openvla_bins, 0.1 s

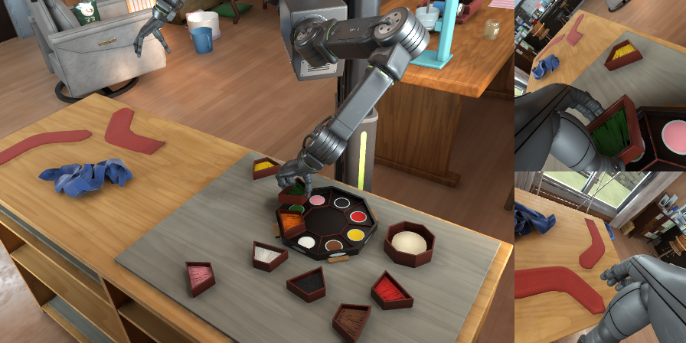R -345 -397 1506, 9 80 59, -99 13 -2, 81, tips 13 -10 103, 18 89 104, 3 90 105, -11 90 102, -24 88 86. L 100 46 1169, 9 80 59, 79 31 -53, 52, tips 12 -6 104, 20 -71 105, 5 -71 105, -9 -36 47, -19 -35 42. Base. Camera 1681, -9 -80 -59

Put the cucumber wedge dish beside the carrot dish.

128 128 128 128 128 128 255 128 128 128 128 128 128 128 128 128 128 128 128 128 128 128 129 130 129 129 127 127 118 128 128 128 128 128 128 128 128 128 128 128 128 128 128 128 128 128 128
